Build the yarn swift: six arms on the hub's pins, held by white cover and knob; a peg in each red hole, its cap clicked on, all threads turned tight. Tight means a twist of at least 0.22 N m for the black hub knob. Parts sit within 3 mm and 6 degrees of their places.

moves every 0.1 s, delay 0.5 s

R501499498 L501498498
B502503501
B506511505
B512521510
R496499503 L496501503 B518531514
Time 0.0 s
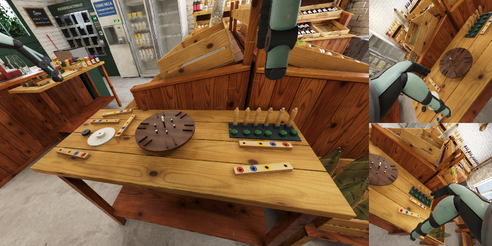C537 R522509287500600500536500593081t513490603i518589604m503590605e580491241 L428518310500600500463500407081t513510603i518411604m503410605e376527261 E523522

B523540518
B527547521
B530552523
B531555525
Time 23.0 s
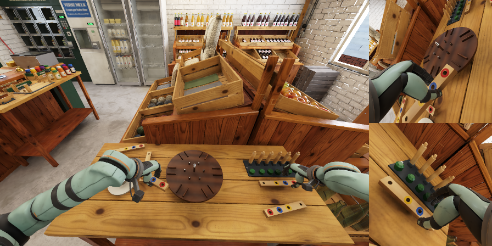C537 R614637330500600500498500600041t512512604i518566605m503567605e637562244 L484614318499600500439499421018t515478605i515447606m503447605e402600277 E501532

L554502483500512499500
L550506482500513499500t500474490
L537518485500512499500
L524528489501509499500
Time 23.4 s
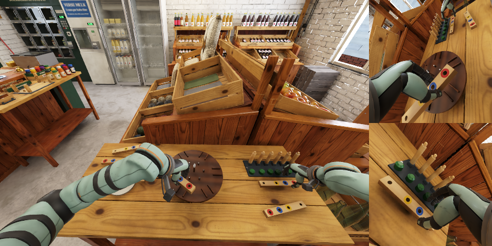C537 R614637330500600500498500600041t512512604i518566605m503567605e637562244 L505612315499600499427499432018t514478605i515447606m503447605e422600289 E501532

L511526493500506498500
L502519497500503498500
L499510499500501499500
hold
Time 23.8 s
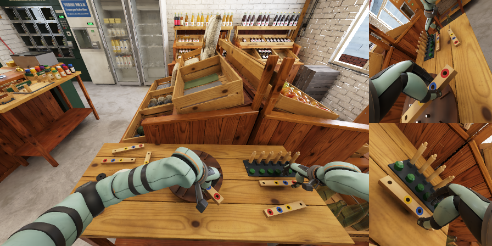C537 R614637330500600500498500600041t512512604i518566605m503567605e636562244 L527618307498600500414498448018t513478605i515447606m503447605e439601292 E501532

L499499499
hold
R499499499t500503500i500497500m500498500
R499505499t500505500i500495500m500496500 L499498500501501500500
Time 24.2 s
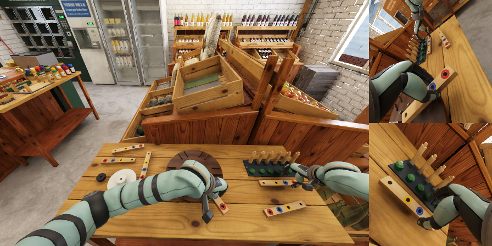C537 R614637330500600500498500600041t512512604i518566605m503567605e637562244 L530625307500600500412500452018t512478605i515447606m503447605e440606288 E501532

R499511499 L499499500502502501500
R499513500t500504500i500495500m500496500 L500501500
R499513499t500504500i500495500m500496500 L500502500
R500509499i500495500m500496500 L499503499
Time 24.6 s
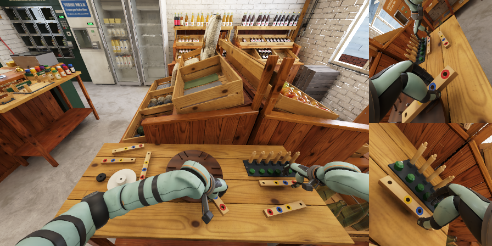C537 R614637330500600500498500600041t512513604i518566605m503566605e637562244 L530625307500600500412500452018t512478605i515447606m503447605e440606288 E501532

R499504499t500503500i500495500m500496500 L498504499
R499500499t500503500i500495500m500496500 L499505499
Rt500503500i500495500m500496500 L499506499
Rt500504500i500499500m500496500 L499504499
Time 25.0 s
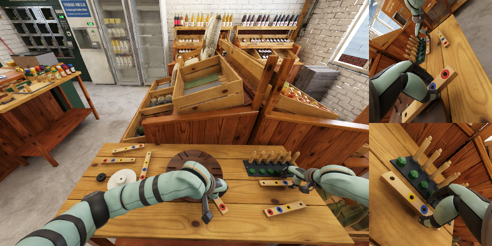C537 R614643330500600500498500600030t512518604i518560605m504561605e636567244 L530626307499600501411499454018t512478605i515447606m503447605e440606288 E501532

Rt500499500i500501500m500496500 L499502499
Rm500496500 L499501499t501474490i501520492
R499499499t500504499i500496499m500499500 L499500499
Rt501515496i500490497m500498498
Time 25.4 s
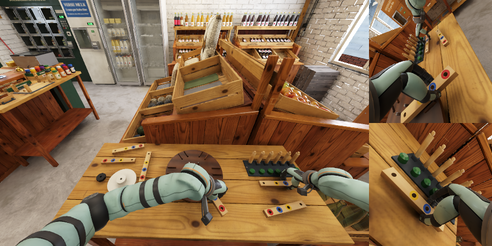C537 R614645330500600500498500600023t513520604i518555606m504557605e636568244 L530629307499600501411499453018t512478605i515447606m503447605e440607287 E501532

Rt502524493i499485495m500495498
Rt503525491i499484494m500494497
Rt503523492m500493497
hold
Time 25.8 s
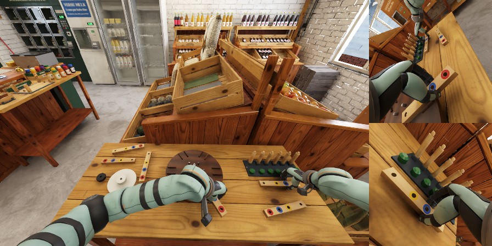C537 R614645330500600500498500600021t513520604i518554605m504554605e636568244 L530630307499600501412500453018t511478604i516447606m503447605e439607287 E501532

hold
hold
R498497498
hold
